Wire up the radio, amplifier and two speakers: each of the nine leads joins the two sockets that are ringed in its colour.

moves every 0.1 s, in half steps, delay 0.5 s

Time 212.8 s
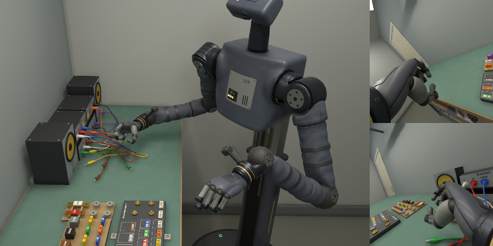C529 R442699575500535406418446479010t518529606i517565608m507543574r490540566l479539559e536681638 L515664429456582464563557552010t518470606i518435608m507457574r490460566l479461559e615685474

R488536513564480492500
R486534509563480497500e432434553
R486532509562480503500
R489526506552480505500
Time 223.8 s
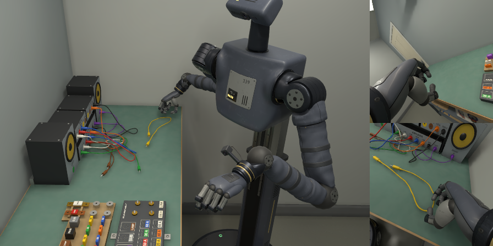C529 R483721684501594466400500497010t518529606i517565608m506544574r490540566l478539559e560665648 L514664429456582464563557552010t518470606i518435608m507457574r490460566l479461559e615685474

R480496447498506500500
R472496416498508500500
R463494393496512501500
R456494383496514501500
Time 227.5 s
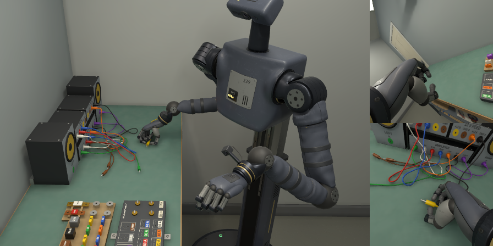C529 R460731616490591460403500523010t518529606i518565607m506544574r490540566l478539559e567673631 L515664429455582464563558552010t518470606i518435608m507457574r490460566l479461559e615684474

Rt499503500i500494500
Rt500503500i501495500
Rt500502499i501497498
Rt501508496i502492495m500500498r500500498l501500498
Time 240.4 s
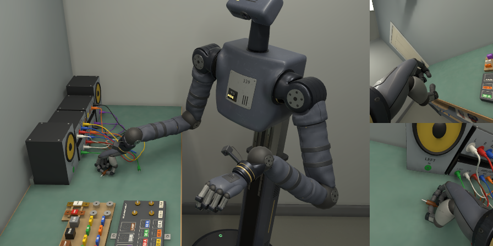C529 R419731557487595471409500541002t518534606i519559608m506543574r490540566l479539560e512691612 L515664429456582464563558552010t518470606i518435608m507457574r490460566l479461559e615685474

R501416516500516500500t502509497i498492497m500500497r500500497
R503394532500532500500t502506498i500494498m500500497r500500497l500500498
R505384544500546500500t502507496m500500497r500500497l500500498
R505388554500556498500t502509495i500492495m500500497l500500498e472502455
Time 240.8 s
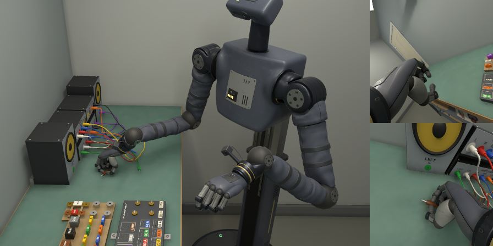C529 R419731557487595471409500541000t518535605i521557606m506543572r490540564l479539558e512691612 L514664429456582464563557552010t518470606i518435608m507457574r490460566l479461559e615685474

R502418577497560495500t502511494i502490494m500500497r500501497l500501498e470498465
R499454600494562489500t502513493i502489493m500500497l500501498e477498478
R498486617491560486500t502514492i502488492m500501498e486498493
R499506627486558484500t502516491i501486491r500501499l500501499e490498502
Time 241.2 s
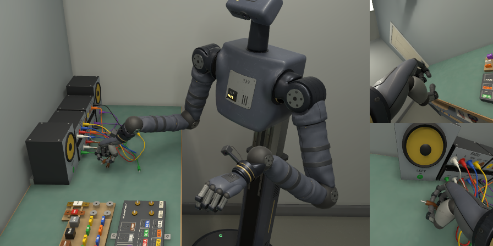C529 R420711562482595473417500555000t518535606i519557608m507543568r490540560l479540554e509691608 L514664429456582464563558552010t518470606i518435608m507457574r490460566l479461559e615685474

R499514629485556487500m500501499e491496506
R496514626485554489500r499501499e483494508
R480514615486550491500i503486492r499501499e467488507
R462516598486542493500e452484506
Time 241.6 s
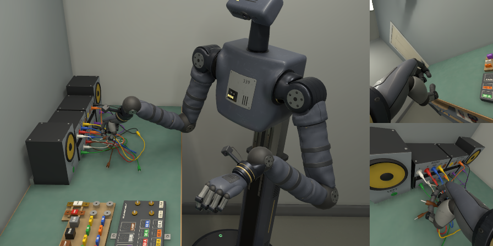C529 R420696580476595479449506586000t518535606i520556607m507543564r490541557l478541552e504691604 L514664429456582464563557552010t518470606i518435608m507457574r490460566l479461559e615685474

R449512560491526496500e449480503
R449508521
R468502503
Rt502513493i502488493r500501500
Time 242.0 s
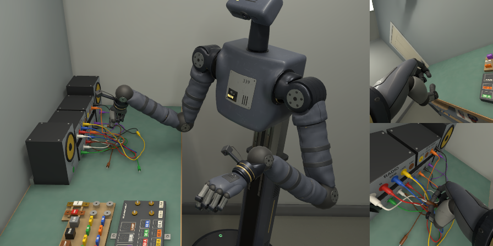C529 R419699608476594477489521597000t518535605i519556607m507545563r490542556l478542551e500689605 L515664429455582464563558552010t518470606i518435608m507457574r490460566l479461559e615685474

Rt502512494i502489494
Rt502507496i500493496m500501499r500501499l500500499
Rt502506497
Ri500494497
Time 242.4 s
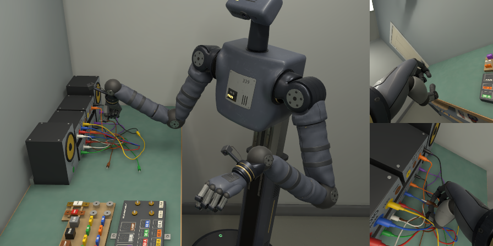C529 R409701618475594475505527596000t518535605i519556607m507545563r490543556l478542551e492686605 L514664429456582464563557552010t518470606i518435608m507457574r490460566l479461559e615685474

R500502498l501500500
hold
hold
hold
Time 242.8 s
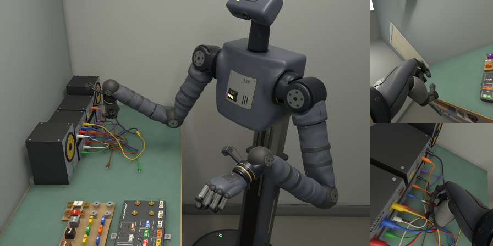C529 R408701618475594476505526596001t519535606i519557608m507545562r490543555l478542551e492686605 L515664429456582464563557552010t518470606i518435608m507457574r490460566l479461559e615685474

R486500501500494500500
R471498500500488498500
R459498501500486498500
R451498502502490498500
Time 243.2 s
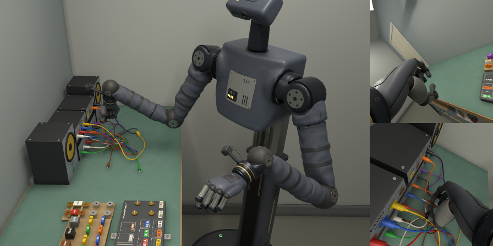C529 R408701618475594476505526596002t519534606i519557608m506546562r490543555l478542550e492686605 L514664429456582464563557552010t518470606i518435608m507457574r490460566l479461559e615685474

R455498501502494500500
R467500501
R482500500
R488498501
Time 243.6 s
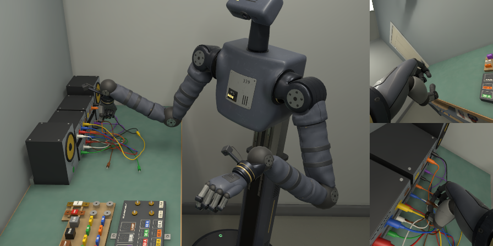C529 R403701618478594474498526596002t519534606i519557608m506546562r490543555l478542550e488684606 L514664429456582464563558552010t518470606i518435608m507457574r490460566l479461559e615685474

R492498502
R494500501
hold
hold
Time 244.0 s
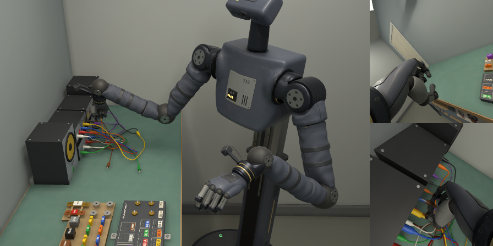C529 R396701618479594474496525597002t519534606i519557608m506546562r490543555l478542550e483681606 L514664429456582464563557552010t518470606i518435608m507457574r490460566l479461559e615685474

hold
R492500500t500511494i502491494m500499501r500500501l500499501
R484500499t500513493i502489493
R478498501t501514492i503487492
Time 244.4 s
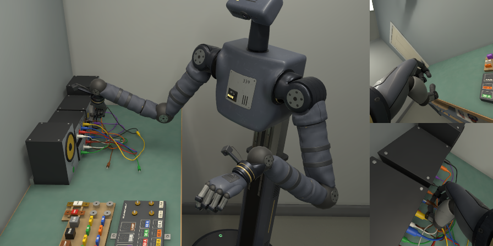C529 R394701618479594474496525597002t519534606i519557608m506546562r490543555l478542550e481680606 L514664429456582464563557552010t518470606i518435608m507457574r490460566l479461559e615685474

R475500499t502517491i503485490
R477500499t503519489i504482488
R475500499t505521487i505480486
R473500500t506524484i505478483
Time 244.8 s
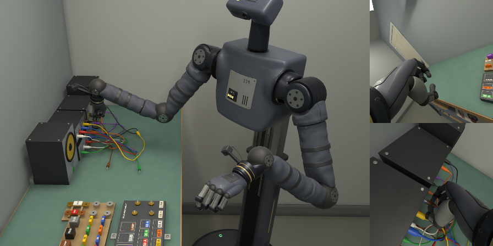C529 R393701619479594474496525597001t518535605i519557607m507545562r490543556l478542551e480680606 L515664429455582464563558552010t518470606i518435608m507457574r490460566l479461559e615685474

R474500502t506526482i506476480
R478500501
hold
hold
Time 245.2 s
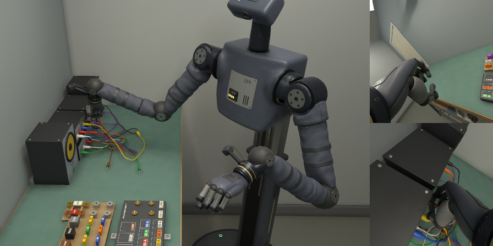C529 R391701619479594474496526597000t515536605i519557607m507545563r490543556l478541551e478678605 L515663429455582464563558552010t518470606i518435608m507457574r490460566l479461559e615685474

hold
R494500501t504514492i503486491
R504500501500500500500t501500500i500499500
R506502499t500498500i500501500
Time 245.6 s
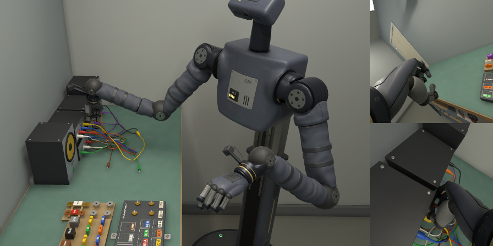C529 R390701618479594474496525597000t515536605i519557607m507545563r490543556l478541551e476677605 L516663429455582464563558552010t518470606i518435608m507457574r490460566l479461559e615685474

R506498499t499497500i499502500
R519482504t500496501i500503500
R537464509500498500500t500494501i499506499m500499503r500499502l500500501
R564458503502490502500t501497500m500499506r500498506l501498503e538522525
R582466491502478502500t502499500i500503500m500500506r500499504l501498505
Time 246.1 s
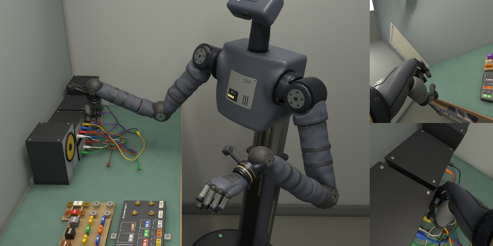C529 R390701618478594474497525597001t515535605i518558608m507545563r490543556l478541551e478678605 L514664429456582464563557552010t518470606i518435608m507457574r490460566l479461559e615685474

R566498465505458505500t502500500m500500506r500497504l501499503
R540530440508440510500m500500505r500498504
R528548429509432512500m500500504l500500502
R524548429507430513500e578520530
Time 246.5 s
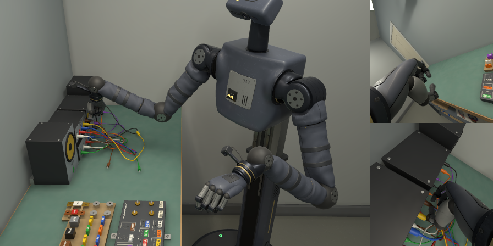C529 R394697619478594474496525597007t515531606i518562608m507544563r490543557l478541551e479679606 L514664429456582464563557552010t518470606i518435608m507457574r490460566l479461559e615685474

R524546431503432514500r500500502e573510535
R525546433501432514500m500500501r500501502l501500502e567504537
R524546431499432515500e559500538
R524546429497432515500e548494543
